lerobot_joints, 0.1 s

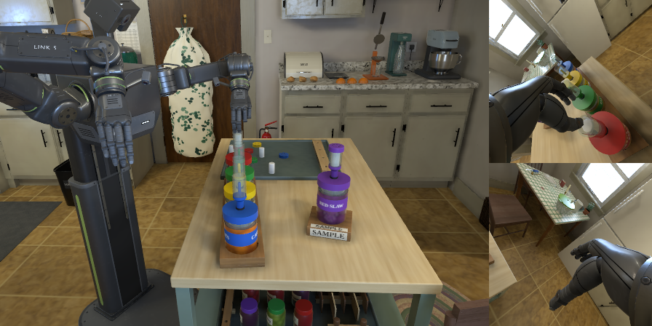R joints 157 54 -141 118 86 -81 89, 478 -308 1185, 0 0 -100, 79 -62 0, 81, tips 13 -10 103, 18 89 104, 3 90 105, -11 90 102, -24 88 86. L joints 101 65 -88 125 97 -60 5, 438 151 1103, 1 0 -100, -56 83 0, 34, tips 12 -16 105, 20 -63 106, 5 -62 105, -8 -34 56, -18 -33 50. Torso joints 748. Base. Camera 1059 -750 1447, -51 77 -39, 84 54 -2
{"right_j1.pos": 156.6, "right_j2.pos": 54.2, "right_j3.pos": -140.7, "right_j4.pos": 117.8, "right_j5.pos": 86.3, "right_j6.pos": -81.0, "right_j7.pos": 88.6, "right_grip.pos": 100, "right_thumb_x.pos": 12.5, "right_thumb_y.pos": -10.4, "right_thumb_z.pos": 103.3, "right_index_x.pos": 17.7, "right_index_y.pos": 89.0, "right_index_z.pos": 104.3, "right_middle_x.pos": 3.3, "right_middle_y.pos": 89.6, "right_middle_z.pos": 105.3, "right_ring_x.pos": -10.5, "right_ring_y.pos": 89.9, "right_ring_z.pos": 102.2, "right_little_x.pos": -23.7, "right_little_y.pos": 87.9, "right_little_z.pos": 85.8, "left_j1.pos": 101.2, "left_j2.pos": 64.8, "left_j3.pos": -88.2, "left_j4.pos": 124.5, "left_j5.pos": 97.3, "left_j6.pos": -59.9, "left_j7.pos": 4.8, "left_grip.pos": 42, "left_thumb_x.pos": 12.3, "left_thumb_y.pos": -16.3, "left_thumb_z.pos": 104.6, "left_index_x.pos": 20.2, "left_index_y.pos": -63.0, "left_index_z.pos": 105.8, "left_middle_x.pos": 5.4, "left_middle_y.pos": -62.5, "left_middle_z.pos": 105.5, "left_ring_x.pos": -8.1, "left_ring_y.pos": -34.1, "left_ring_z.pos": 55.5, "left_little_x.pos": -18.0, "left_little_y.pos": -32.7, "left_little_z.pos": 50.3, "t1.pos": 747.7, "forward.pos": 0.0, "left.pos": 0.0, "turn_left.pos": 0.0}

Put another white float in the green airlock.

{"right_j1.pos": 156.6, "right_j2.pos": 54.2, "right_j3.pos": -140.7, "right_j4.pos": 117.8, "right_j5.pos": 86.3, "right_j6.pos": -81.0, "right_j7.pos": 88.6, "right_grip.pos": 100, "right_thumb_x.pos": 12.5, "right_thumb_y.pos": -10.3, "right_thumb_z.pos": 103.3, "right_index_x.pos": 17.8, "right_index_y.pos": 89.0, "right_index_z.pos": 104.3, "right_middle_x.pos": 3.3, "right_middle_y.pos": 89.6, "right_middle_z.pos": 105.3, "right_ring_x.pos": -10.6, "right_ring_y.pos": 89.9, "right_ring_z.pos": 102.2, "right_little_x.pos": -23.7, "right_little_y.pos": 87.8, "right_little_z.pos": 85.8, "left_j1.pos": 102.0, "left_j2.pos": 65.7, "left_j3.pos": -87.4, "left_j4.pos": 123.8, "left_j5.pos": 99.3, "left_j6.pos": -61.2, "left_j7.pos": 3.2, "left_grip.pos": 43, "left_thumb_x.pos": 12.6, "left_thumb_y.pos": -16.4, "left_thumb_z.pos": 104.7, "left_index_x.pos": 20.6, "left_index_y.pos": -63.2, "left_index_z.pos": 105.8, "left_middle_x.pos": 5.4, "left_middle_y.pos": -62.2, "left_middle_z.pos": 105.4, "left_ring_x.pos": -8.1, "left_ring_y.pos": -34.1, "left_ring_z.pos": 55.6, "left_little_x.pos": -17.5, "left_little_y.pos": -32.7, "left_little_z.pos": 50.1, "t1.pos": 747.7, "forward.pos": 0.0, "left.pos": 0.0, "turn_left.pos": 0.0}
